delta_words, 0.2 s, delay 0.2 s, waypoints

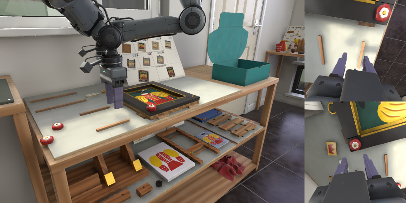R -206 240 863, 0 100 0, 53 0 -85, 46. L -128 245 625, 0 100 0, 57 0 -82, 46. Base. Camera 326, 0 36 93, 100 1 0

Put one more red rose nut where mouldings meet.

R left 10 up 2 near 4 ccw 13 L left 42 near 10 ccw 40 open 3 B500500500
